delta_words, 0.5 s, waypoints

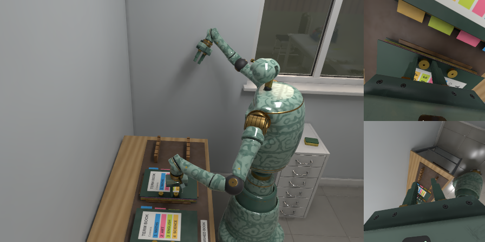R 129 692 1924, -47 82 -32, 69 57 45, 34. L 6 1132 1106, -1 100 1, -99 -1 -12, 35. Base. Camera 1193, 2 52 85, 100 -3 0

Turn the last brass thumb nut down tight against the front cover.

R right 0 L right 0 ccw 65 B500500500
